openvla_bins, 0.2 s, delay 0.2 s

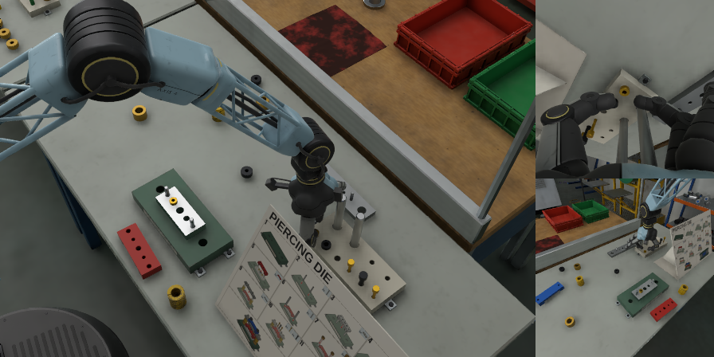R 111 113 1426, 12 65 75, 31 -74 59, 28, tips 0 -27 158, 30 125 157, 0 24 160, -30 125 157. Base. Camera 2118, 0 -59 -80

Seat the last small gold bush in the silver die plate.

128 130 131 128 128 128 46 128 128 128 128 128 128 128 128 128 128 128 128 128 128 128
